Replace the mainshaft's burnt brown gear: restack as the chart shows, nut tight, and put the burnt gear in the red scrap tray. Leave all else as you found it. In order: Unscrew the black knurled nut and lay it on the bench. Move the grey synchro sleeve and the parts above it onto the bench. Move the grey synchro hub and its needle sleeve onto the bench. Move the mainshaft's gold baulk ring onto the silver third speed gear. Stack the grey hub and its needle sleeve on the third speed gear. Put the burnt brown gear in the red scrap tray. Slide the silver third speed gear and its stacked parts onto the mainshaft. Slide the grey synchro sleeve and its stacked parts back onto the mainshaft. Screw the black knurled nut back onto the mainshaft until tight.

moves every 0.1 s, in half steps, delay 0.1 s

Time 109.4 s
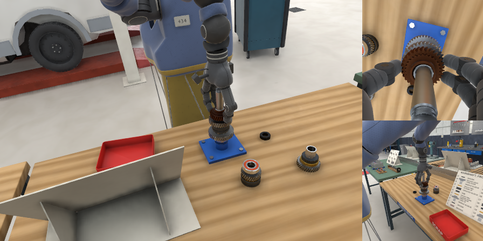C536 R518616418500600500461500592060t500458677i515540678m485540678e422477421

Rt500499500i500501500m500500501
Rt500508498i500495499m500495499
Rt500518496i500490498m500490498
Rt500523494i500484497m500484496
Rt500521495
Rt500521495i500483497m500484496
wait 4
R503496503
hold
hold
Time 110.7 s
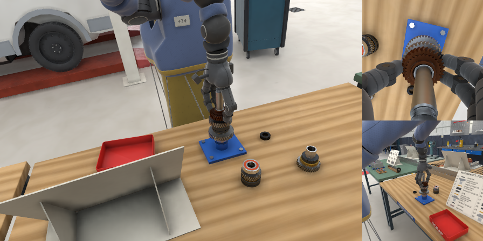C536 R518616418500600500461500592056t500460676i515539678m485538678e423477421

hold
R502480501
R501462504
R501436504e486464526
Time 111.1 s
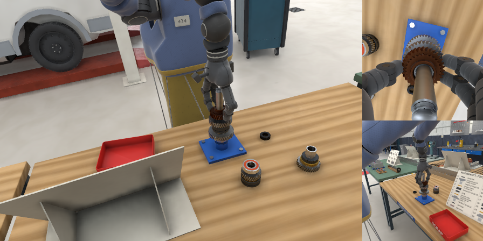C536 R518614418500600500461500592055t500460676i515539678m485538678e422477421

R501416504
R502406501
R501408502
R497410503500498500500e479458538
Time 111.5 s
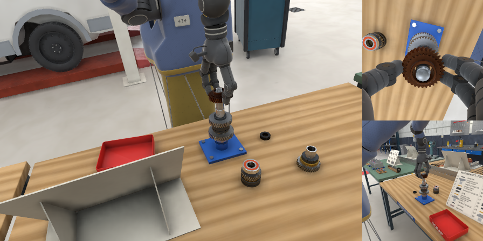C536 R518597418500600500461500592055t500460676i515539678m485538678e418468428

R484414502501494502500e472456542
R452428504501488502500e443470544
R414448504500480500500e411486548
R385474503500472500500e390502547
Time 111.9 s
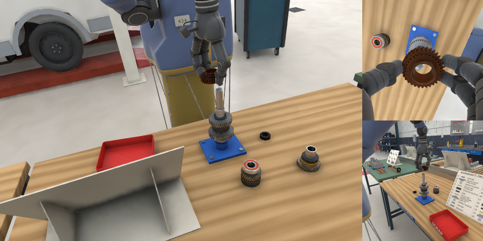C536 R511581418500600500455500589055t500460676i515539678m485538678e411459437

R375494503501468502500e387516544
R375512503501468502500e389528541
R377524503499468502500e391536541
R381538504499468502500e396546535
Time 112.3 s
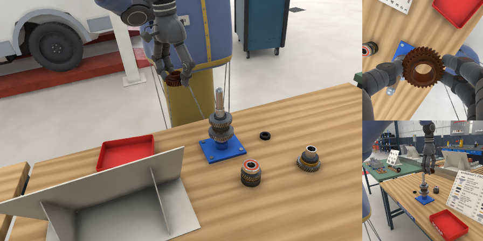C536 R484581418501600500435501576055t500460676i515539678m485538678e386462447

R383548503501468502500e401556532
R383558503501468504500e405562531
R385562503499468504500e406568535
R389560502499468502500e409572538
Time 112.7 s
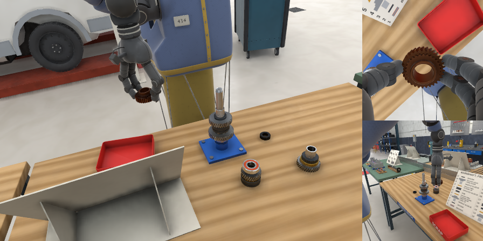C536 R458593418501600500419501559055t500460676i515539678m485538678e363473455

R389562504499468502500e410578542
R398574504499466502500e421580537
R412590502499466502500e435582527
R445598502499468502500e464570503
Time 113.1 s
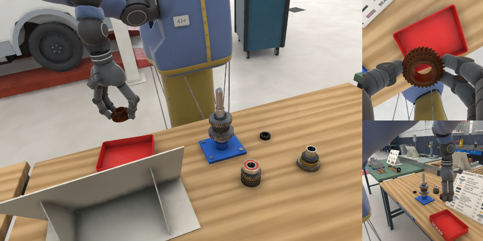C536 R436609418501600500407501537055t500460676i515539678m485538678e344489463

R474596503499472504500
R494574502499480504500e492552475
R501546502499488502500e487558483
R501518502498494501500e488540495
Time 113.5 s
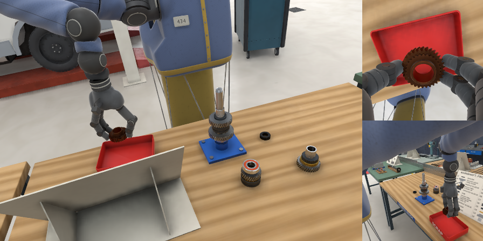C536 R430627418500600501402500519055t500460676i515539678m485538678e339502461

Re492516502
hold
R503496503
R502498501
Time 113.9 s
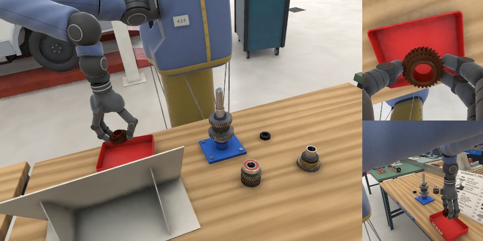C536 R430629418500600500402500518055t500460676i515539678m485538678e338506460

R501506502
R501520502e491532496
R502542501e491550488
R501560502e496548485
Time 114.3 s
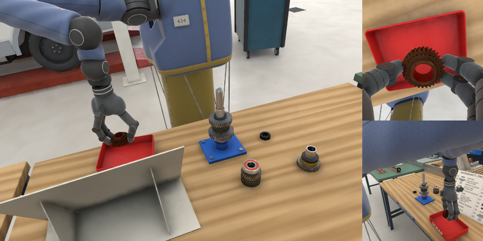C536 R430633418500600500402500518055t500460676i515539678m485538678e338508459

R502566501e498538484
R501562504e500532485
R503546503e497532490
R501530504e493532498
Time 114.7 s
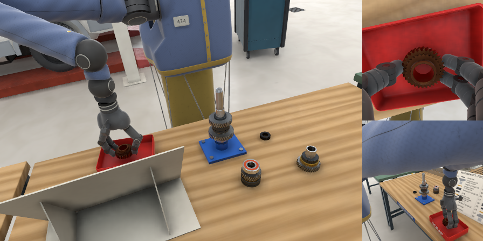C536 R430648418499600500402499518055t500460676i515539678m485538678e339516454

R501518502e488532503
R501514502e490530503
R502506501
hold
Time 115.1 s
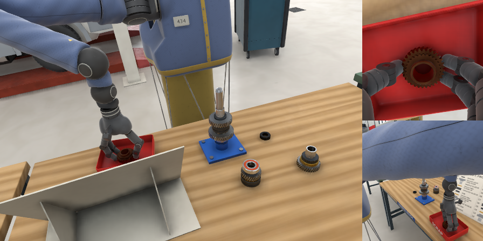C536 R430652418499600500402499518055t500460676i515539678m485538677e339522452

hold
R502498501499498498500t500516497i500486497m500487498e490518509
Rt500506499i500495499m500495499e483524513
R501496502499500498500t500499500i500501500m500501500
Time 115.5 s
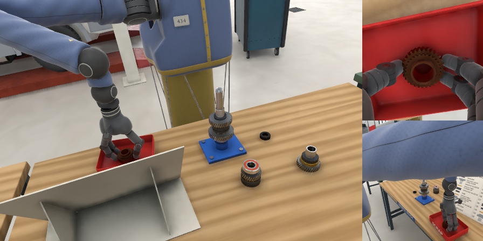C536 R430652418499600500401499517056t500460676i515539678m485538677e339522452

R501496502499504498500t500498500i500502500m500502500e488520511
Rt500498500i500504500m500504500e490518509
R501496504500500500500t500497500i500504500m500504500
Rt500496500i500505500m500505500
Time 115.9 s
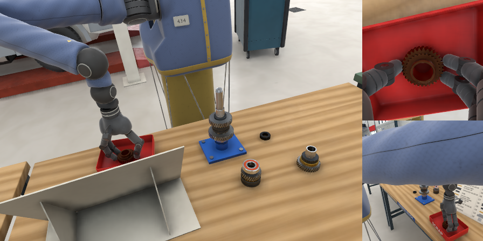C536 R430651418500600500402500518062t500457676i515541678m485541677e337526453

Rt500496500
Rt500498500
hold
R502494501t500497500i500503500m500504500
R502480501
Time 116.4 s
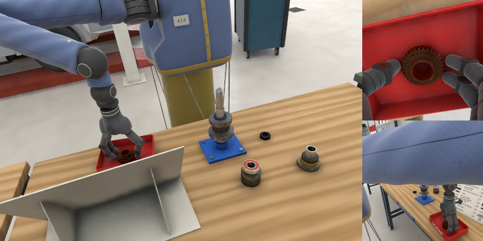C536 R430651418500600500402500518069t500453676i515545678m485545677e337525453

R501460502500504500500
R501426504500508500500
R503394503500510500500e485468531
R505372503500512500500m500500501e490456532
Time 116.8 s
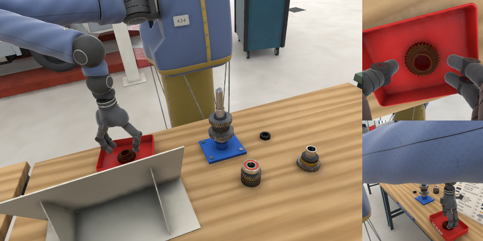C536 R430640418500600500402500522075t500450676i515548678m485548677e335523456

R507364502501514502500e492452527
R511374501501512502500e502454516
R514388498502512501500e508454508
R522392496502512501500e516440506
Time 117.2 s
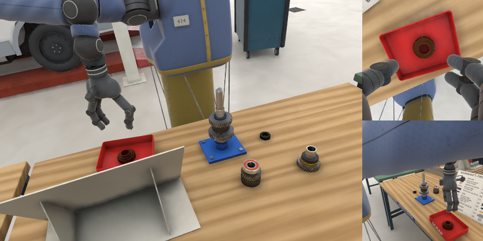C536 R431613418500600499405501531075t500450676i515548678m485548678e334513462

R536382495502514499500e531414507
R554378494502518501500e547400496
R576386489502520501500e562406478
R599410483502518499500e579418461
